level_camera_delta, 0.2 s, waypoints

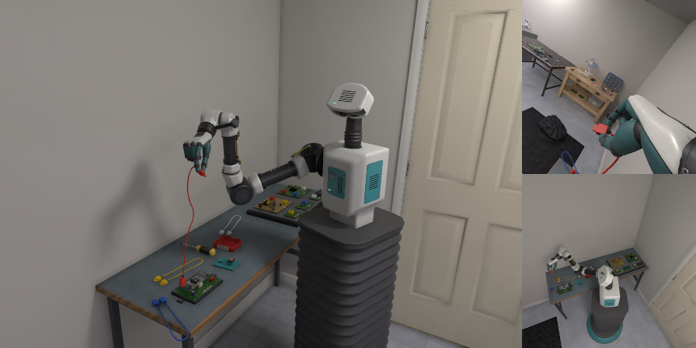R -201 382 1216, 0 91 -42, -35 -39 -85, 6, tips 17 32 124, 15 62 125, 6 45 62, -10 44 55, -22 43 50. Base. Camera 888, 0 31 95, 100 -1 0

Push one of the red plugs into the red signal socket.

R501500498500500500494t501514496i502486495m500499501r500500500l501500500 B469492449
